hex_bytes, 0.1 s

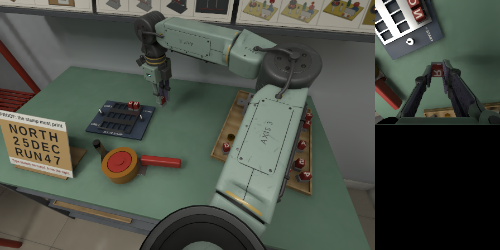R -98 432 507, 0 100 -1, 56 1 83, 21. Base. Head 12 49. Camera 1340, 0 76 65, 100 0 0

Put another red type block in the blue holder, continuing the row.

95B7A380B7F37EB724DF2800800800800800
